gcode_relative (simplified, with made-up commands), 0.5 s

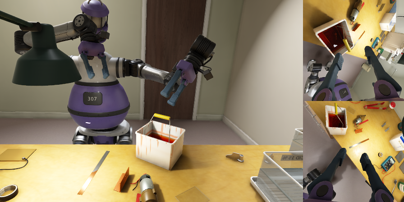R 557 143 276, 50 32 -80, 65 -76 10, 40. L 642 396 221, 34 -54 -77, 68 -42 60, 60. Camera 1204 307 386, -95 5 -31, 4 100 4

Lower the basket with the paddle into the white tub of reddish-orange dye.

T2 G91 G1 X-1.0 Y2.5 Z14.4
